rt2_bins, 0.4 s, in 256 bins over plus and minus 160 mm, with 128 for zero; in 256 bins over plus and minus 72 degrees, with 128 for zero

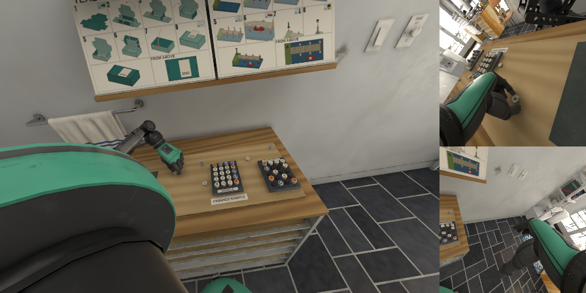R 482 -73 1281, 0 0 -100, 100 0 0, 96, tips 15 -12 123, 21 106 124, 4 106 125, -13 107 122, -28 104 102. L 284 549 775, 0 1 -100, -19 98 1, 12, tips 15 -28 124, 15 -66 125, 6 -43 74, -10 -40 66, -22 -39 59. Base. Head 43 34. Camera 129 60 1283, 51 56 -65, 67 -73 -10

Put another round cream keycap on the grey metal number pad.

0 128 128 128 128 128 128 0 128 128 128 128 128 128 128 128 128 128 128 128 128 128 128 129 129 128 128 128 128 247 128 122 128 128 133 127 128 128 128 128 128 128 128 128 128 128 128 128 128 128
